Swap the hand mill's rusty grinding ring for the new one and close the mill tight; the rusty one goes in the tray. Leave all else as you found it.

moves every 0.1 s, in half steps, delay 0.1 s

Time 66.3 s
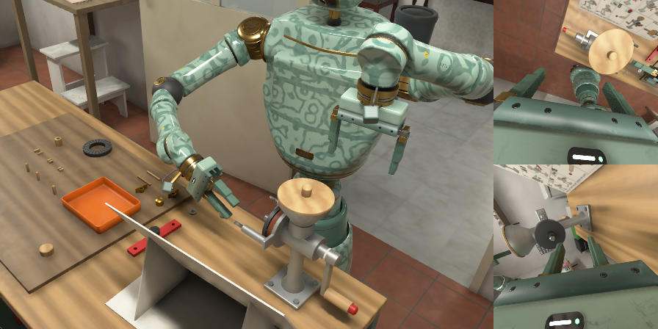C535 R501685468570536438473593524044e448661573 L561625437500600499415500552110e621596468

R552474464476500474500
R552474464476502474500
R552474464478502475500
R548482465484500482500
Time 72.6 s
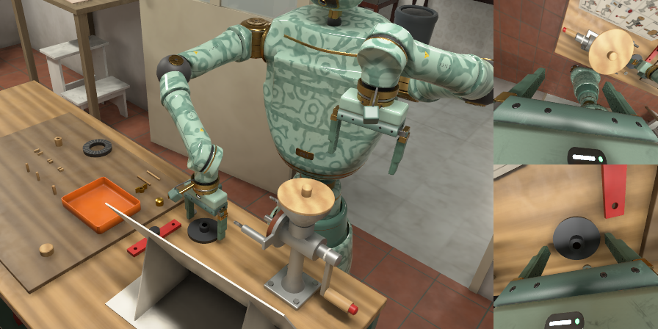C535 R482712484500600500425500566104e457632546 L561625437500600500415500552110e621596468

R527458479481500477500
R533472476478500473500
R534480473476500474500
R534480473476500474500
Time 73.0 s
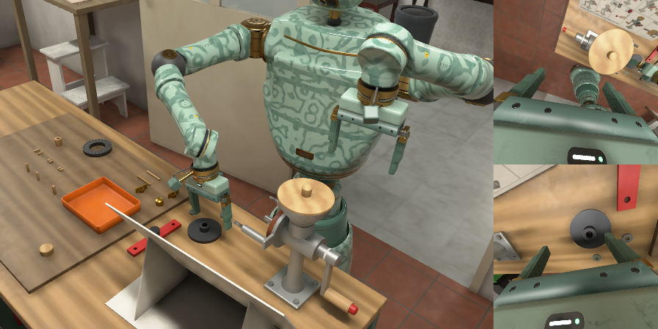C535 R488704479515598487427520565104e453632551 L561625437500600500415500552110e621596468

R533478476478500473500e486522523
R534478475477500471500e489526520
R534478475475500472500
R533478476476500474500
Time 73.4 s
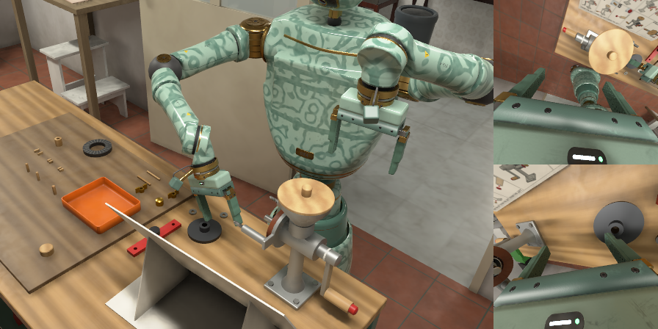C535 R495699473534589470434546559104e450638556 L561625437500600499415500552110e621596468

R531478476476500474500
R533476476475500472500
R533476476475500472500
R531476476478500473500
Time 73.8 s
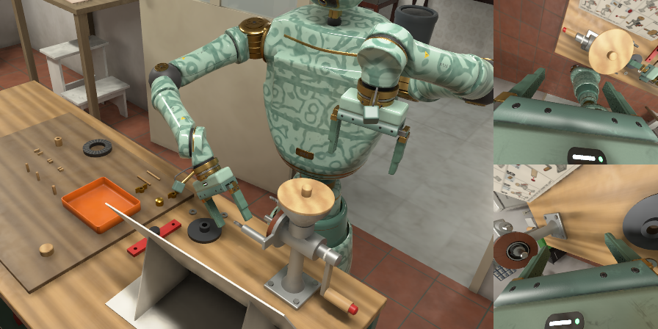C535 R502694468551573455445569548104e449646560 L561625437500600500415500552110e621596468

R531476476478500473500
R531474476476500474500
R531474478476500474500
R531474478476500474500
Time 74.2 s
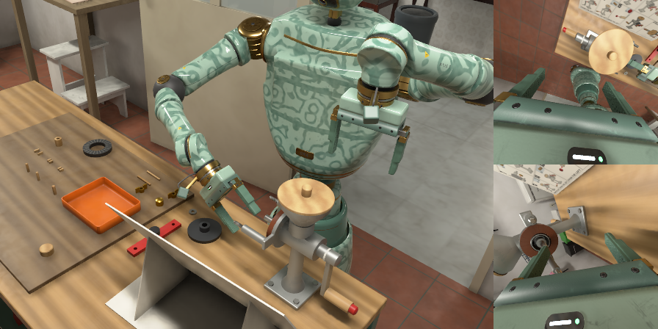C535 R509689462564552443461585534104e452656561 L561625437500600500415500552110e621596468

R529474479476500474500
R529474479475500472500
R529474479475500472500
R527474478478502473500
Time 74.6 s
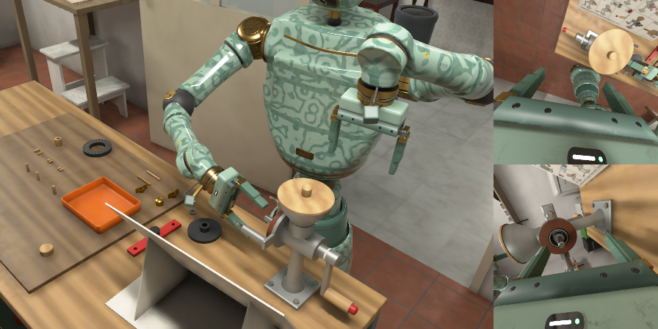C535 R515684458572530437477595519104e459668562 L561625437500600499415500552110e621596468

R531476476481502477500
R538482472484500482500
R537488470488500489500
R532494474
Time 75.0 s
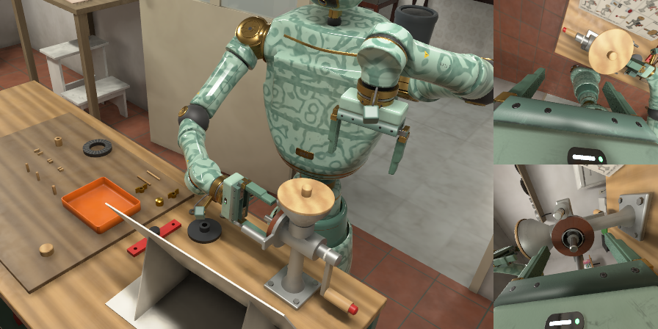C535 R521678452575506434496600504104e470677558 L561625437500600499415500552110e621596468

R522498483
R510500493
R502500499
hold
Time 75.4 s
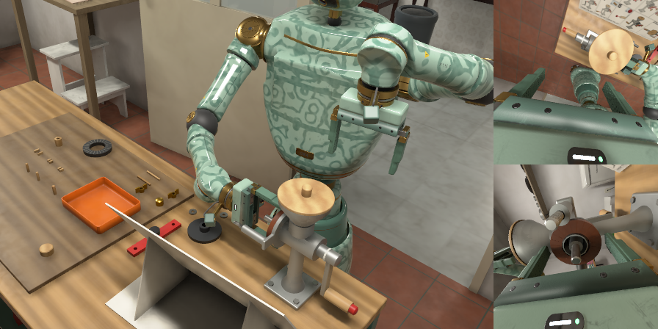C535 R527677447575501434499600500104e475677554 L561625437500600499415500552110e621596468

hold
R501500502500500500460
R501498502500500500460
R500498500500500500460
R500500500500500500490
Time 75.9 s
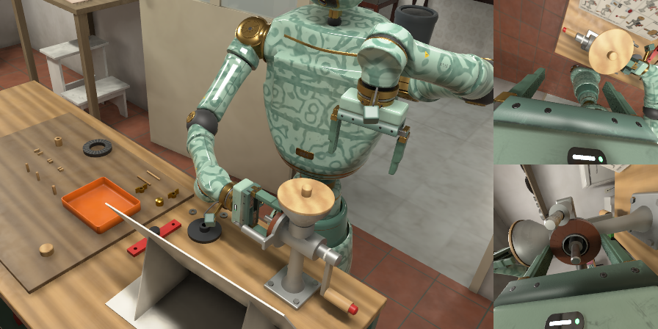C535 R527677447575501434499600500089e475677555 L561625437500600500415500552110e621596468

R492500509499500498490
R477500521500500500490
R457500538
R439498553500500500500
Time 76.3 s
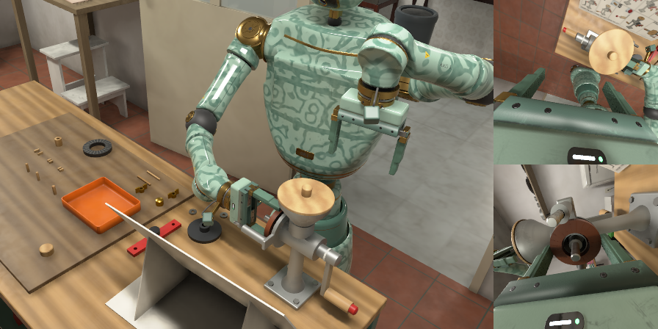C535 R525678449575500434499600500090e473678557 L561625437500600500415500552110e621596468

R431494564501500502500
R430498566506498507500
R431502562510498514500
R433506557516498520500
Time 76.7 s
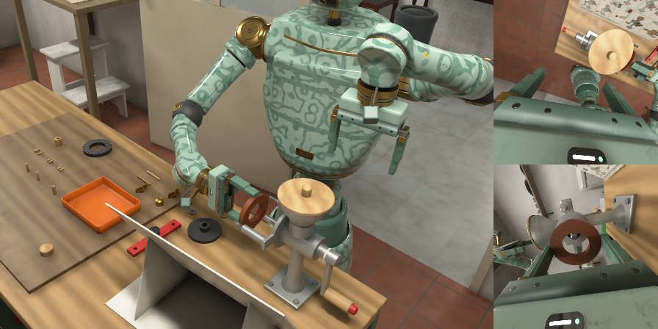C535 R510678462575505434496600503090e461677570 L561625437500600500415500552110e621596468

R437510556522498527500
R437510556523498529500
R435510557521496529500
R433510557523496529500
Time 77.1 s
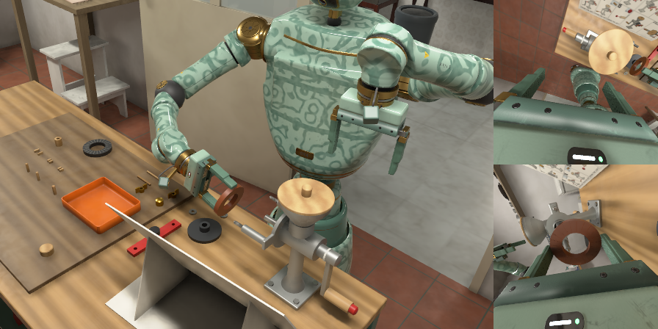C535 R498681473572526436480597516090e448666580 L561625437500600500415500552110e621596468

R433510557523498529500
R434510559523498529500
R434510559523498529500
R432508560523498529500
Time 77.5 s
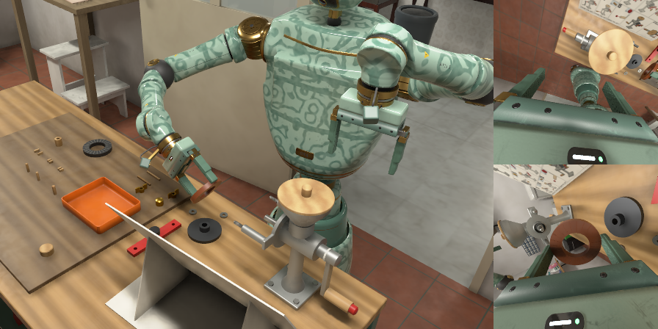C535 R481685487564555446457584534090e440653589 L561625437500600500415500552110e621596468

R431508558523498529500
R431508558523498529500
R432508560523498529500
R432508560524498531500
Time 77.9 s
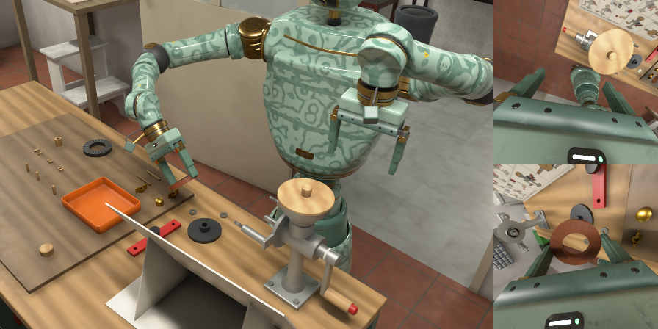C535 R466688500550576458440565547090e436643595 L561625437500600500415500552110e621596468

R430506560523498529500
R430504558523498529500
R430504558524498531500
R430504560523498529500
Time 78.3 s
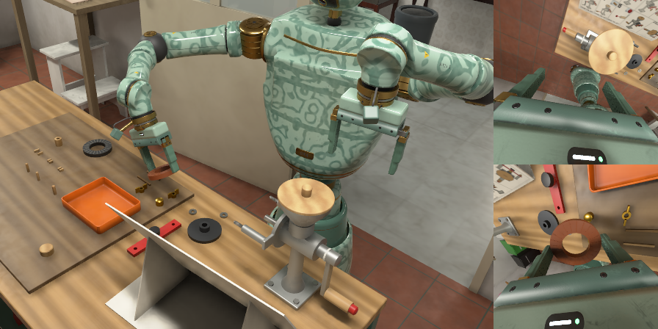C535 R451690513531591474427541555090e435637600 L561625437500600500415500552110e621596468

R430504560523498529500
R428504561524498531500
R437502554522498527500
R452500541516500520500
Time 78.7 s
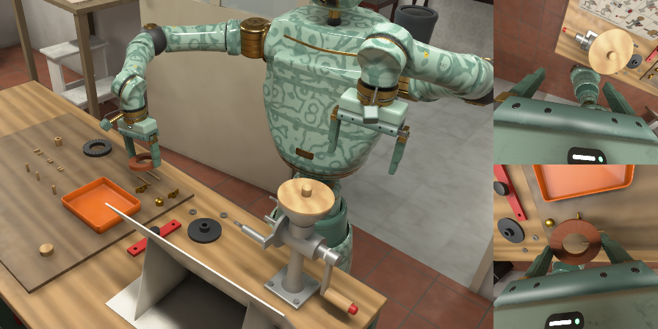C535 R435692527510599492420513559090e434632603 L561625437500600499415500552110e621596468

R470498525510500514500
R487496512
hold
hold
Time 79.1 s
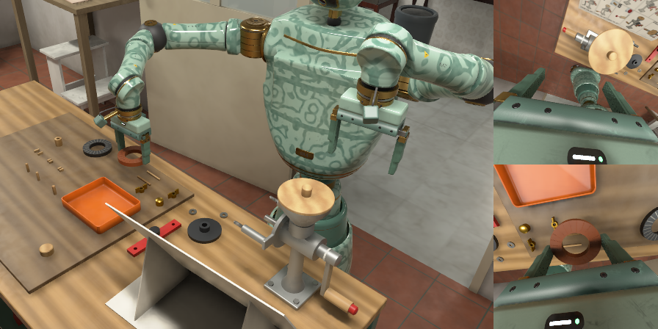C535 R428693533500600500420500559090e434631604 L561625437500600499415500552110e621596468

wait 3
R502494499
hold
R502494501
hold
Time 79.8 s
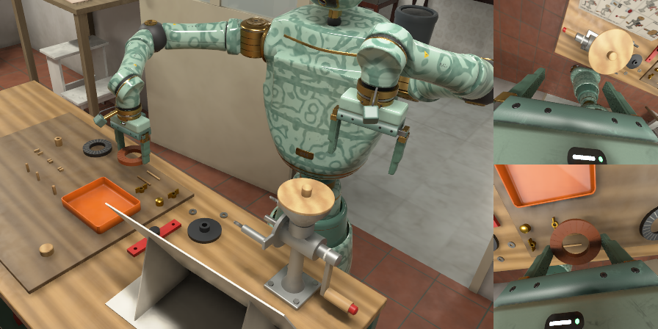C535 R428692533500600500420500559090e434630604 L561625437500600499415500552110e621596468

hold
hold
B503497503
B507493509
B512488515
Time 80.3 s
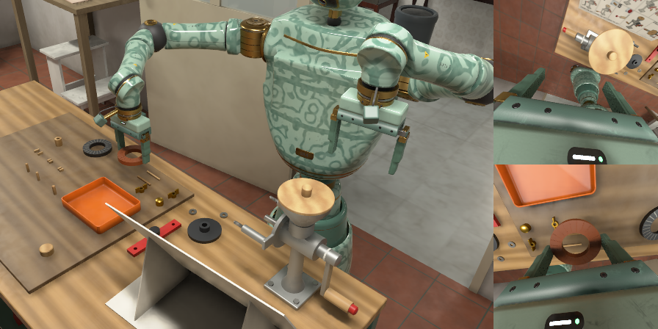C535 R428692533500600500420500559090e434630603 L561625437500600499415500552110e621596468

B516484520
B519481523
B521479525
B522479527
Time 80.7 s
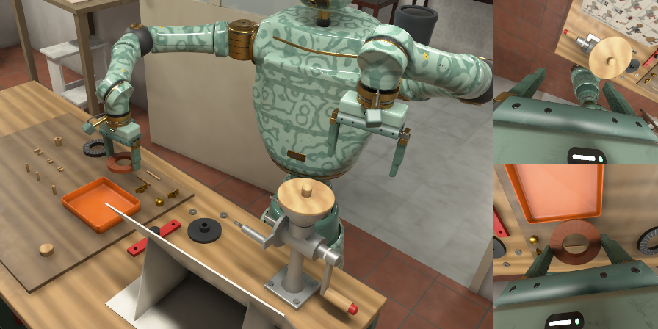C535 R422692522500600500416500554090e424630593 L560625434500600499412500547110e619596468

B521480526
B519481523
B516484519
B512488515
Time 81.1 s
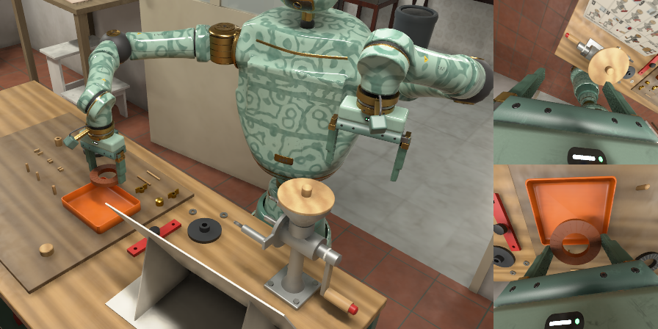C535 R416692508500600500412500548090e411630578 L560625430500600500409500541110e615596469

B507493509
hold
hold
hold
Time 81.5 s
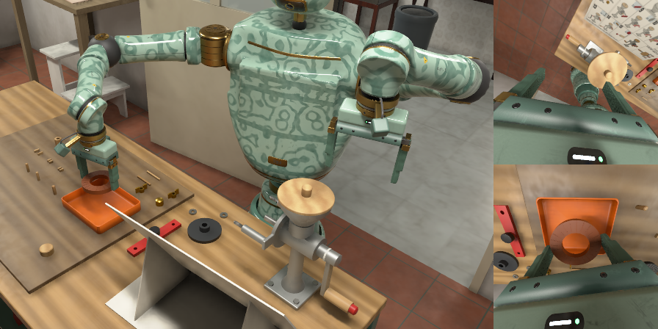C535 R412692500500600501411500545090e406630572 L559625428500600500407501537110e614596469

hold
hold
hold
hold
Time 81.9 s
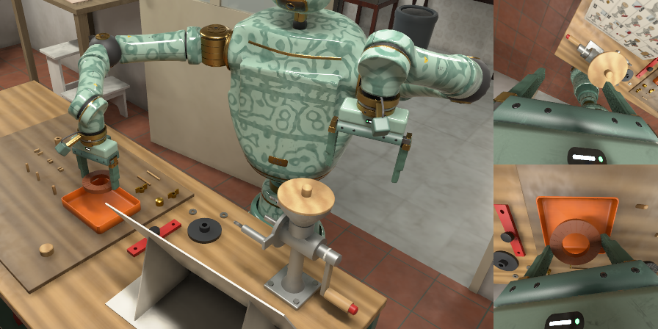C535 R413692501500600500411500545090e406630572 L559625429500600500407501537110e614596469

R501512502
R498530501
R496542501
R496548501
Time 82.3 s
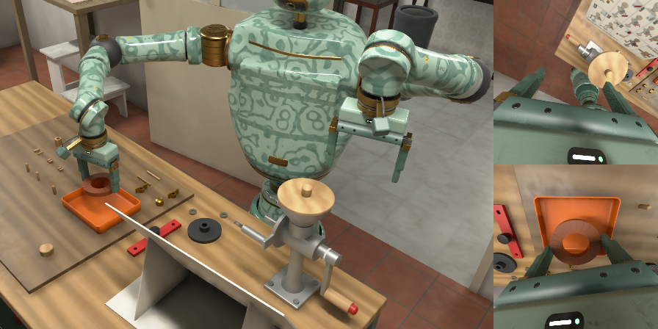C535 R412696501500600500411500545090e407632572 L560625429500600500407500537110e614596469

R499550502
R501544502
R500536500
R500528500
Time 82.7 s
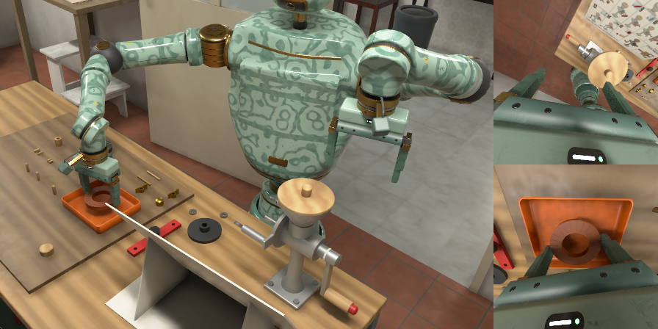C535 R412706501500600501411500545090e407636571 L560625429500600500407500537110e614596469

R501520502
R502512501
R502504501
hold
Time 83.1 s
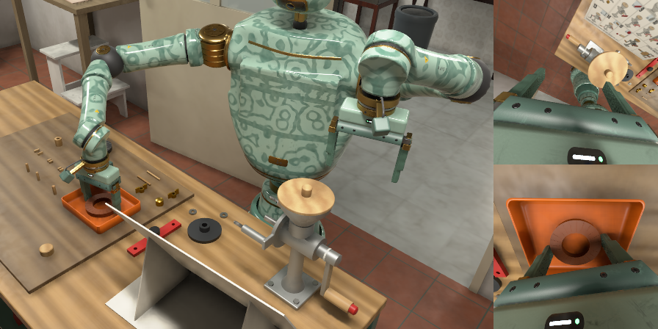C535 R411712501500600500411500545090e407638570 L560625429500600500407500537110e614596469

hold
R501504502500500500514
hold
hold
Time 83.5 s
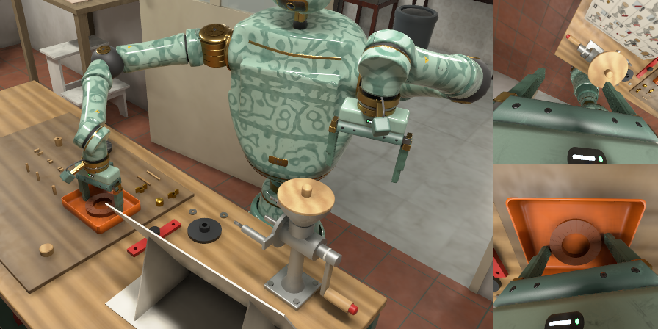C535 R412712501500600500411500545103e407638570 L560625429500600500407500537110e614596469

hold
R501488502
R501472502
R497456511
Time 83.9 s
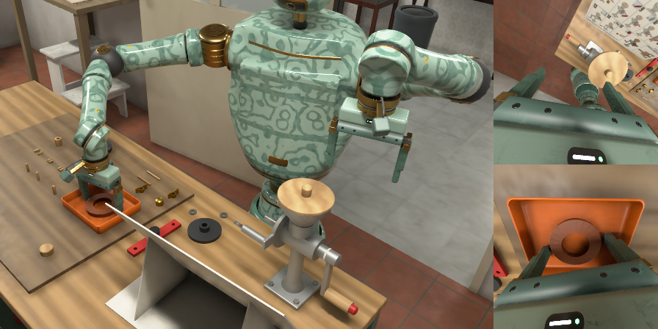C535 R412712501500600500411500545104e407638570 L560625429500600500407500537110e614596469

R492442529500502500500
R485450555500506500500
R477476578500508500500
R475496591500510500500
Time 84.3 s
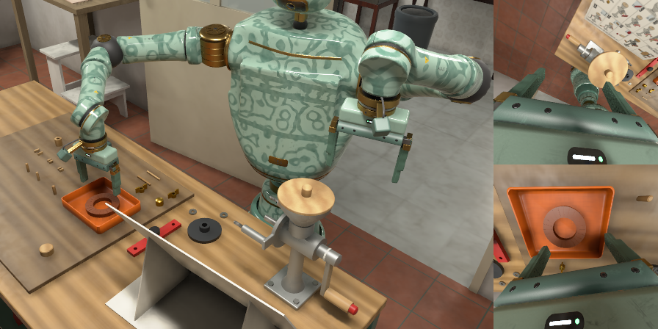C535 R409701510499600500412500548104e406634578 L560625429500600500407500537110e614596469

R473502593500510500500
R474502595502510499500
R472500596502510499500
R473502593500510500500
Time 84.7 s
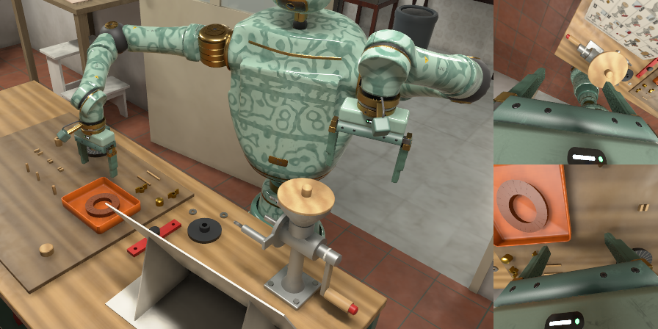C535 R404701528499600500415500553104e407631598 L560625429500600500407500537110e614596469

R473502593500510500500
R473502593502510499500
R471502594502510499500e535486575
R473500591500510500500e536490567
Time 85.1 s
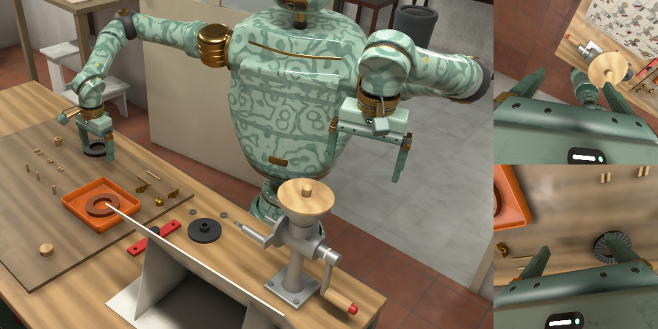C535 R397702551499600500420499561104e413626616 L560625429500600500407500537110e614596469

R474500589500510500500e539488563
R479502577500508500500
R485502555500506500500
R492500529
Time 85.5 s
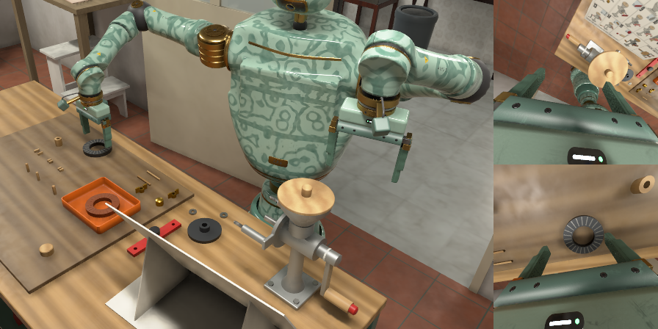C535 R392702569500600499425500566104e421624630 L560625429500600500407500537110e614596469

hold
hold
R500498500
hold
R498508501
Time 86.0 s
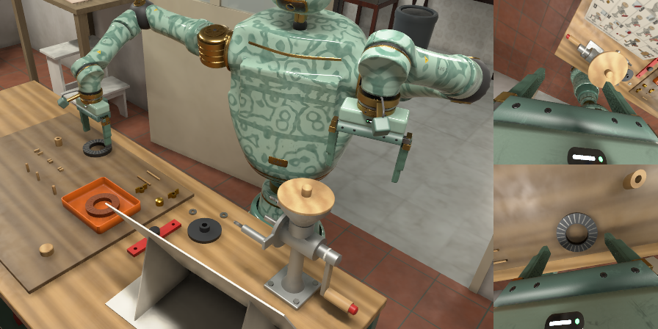C535 R392702572500600500425500566104e423623632 L560625429500600500407500537110e614596469

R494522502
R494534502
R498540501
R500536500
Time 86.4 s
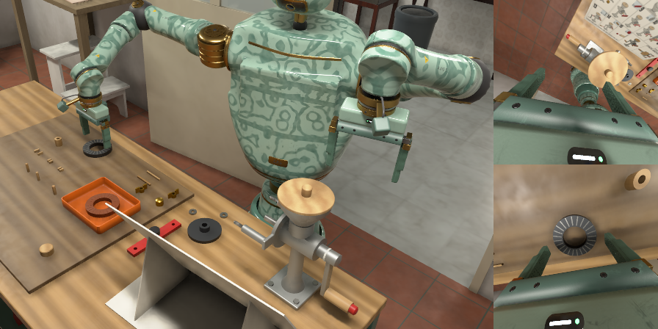C535 R391707572500600500425500566104e422624631 L560625429500600500407500537110e614596469

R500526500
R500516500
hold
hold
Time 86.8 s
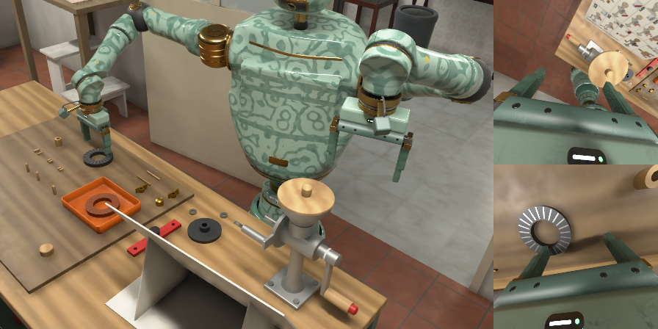C535 R391711572500600499425501566103e421625629 L560625429500600499407500537110e614596469

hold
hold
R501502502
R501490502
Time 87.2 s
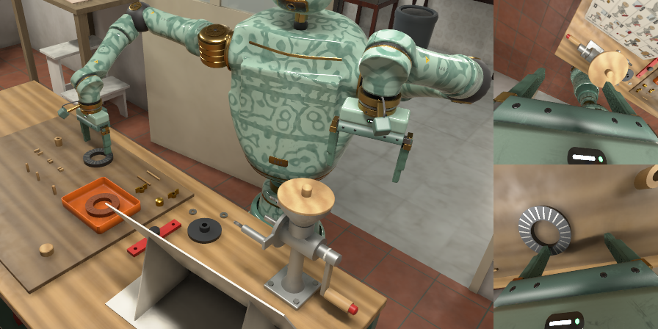C535 R391711572502600498425503566103e421625629 L560625429500600500407500537110e614596469

R500470500
R500454500e507498510
R502460501
R501476502
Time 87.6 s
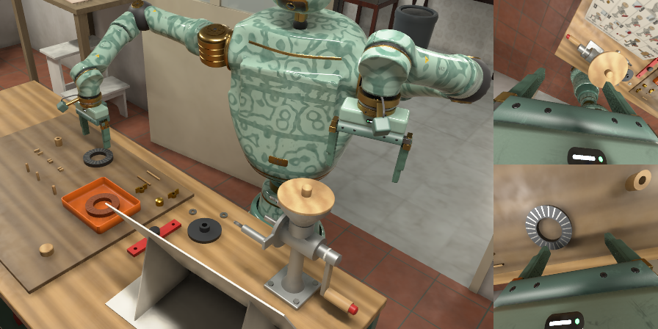C535 R391704572500600499425500566104e422624631 L560624429500600499407500537110e614595469

R500488500502500499500
hold
hold
R501500502
